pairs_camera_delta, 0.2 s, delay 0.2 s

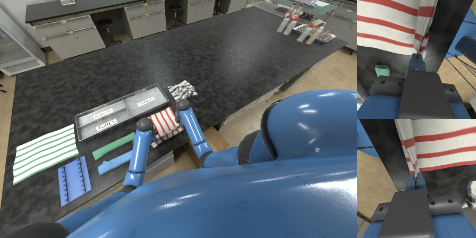R 22 38 840, -1 50 87, -51 -75 42, 8. L -168 140 785, -2 49 87, 51 75 -42, 3. Base. Head -21 59. Camera 1590, 0 -52 -86

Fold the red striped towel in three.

R: position x=-14 y=-15 z=+23 rotation rx=-4.8 ry=+2.4 rz=-1.4 grip=-3 | L: position x=-14 y=-12 z=+19 rotation rx=-4.6 ry=+2.5 rz=-1.5 grip=+2 | base forward=+0 left=+0 turn_left=+0.0
